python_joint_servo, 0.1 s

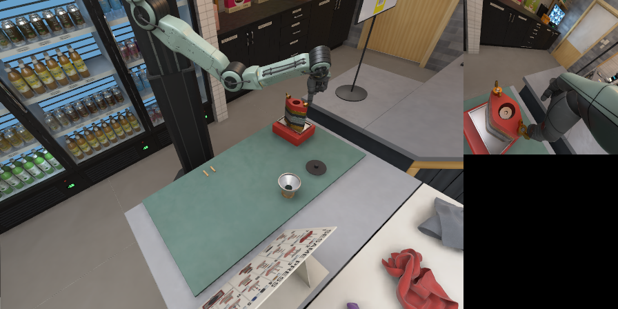R joints -54 47 65 38 -104 -71, 357 601 1073, 0 0 -100, -74 67 0, 42, tips 22 16 149, 19 103 150, 8 52 90, -13 48 79. Torso joints 738. Base. Camera 1157 55 1685, -68 12 -72, 27 96 -10
arm.servo_j([-0.948, 0.827, 1.139, 0.667, -1.815, -1.236])
arm.gripper.move(0.042)
arm.move_thumb(0.022, 0.016, 0.149)
arm.move_index(0.019, 0.103, 0.150)
arm.move_middle(0.008, 0.052, 0.090)
arm.move_ring(-0.013, 0.048, 0.079)
torso.move(0.738)
base.move(0.000, 0.000, 0.000)

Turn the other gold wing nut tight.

arm.servo_j([-0.927, 0.801, 1.188, 0.679, -1.861, -1.253])
arm.gripper.move(0.049)
arm.move_thumb(0.018, 0.009, 0.149)
arm.move_middle(0.008, 0.053, 0.089)
